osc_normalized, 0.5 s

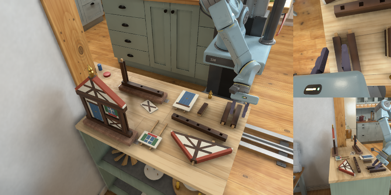R 544 157 52, 68 2 -73, 3 -100 0, 36. Base. Camera 1226 211 716, -60 -44 -67, -52 85 -9

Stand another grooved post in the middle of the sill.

[0.075, 0.016, -0.196, 0.001, 0.000, 0.013, 0.00, 0.000, 0.000, 0.000]
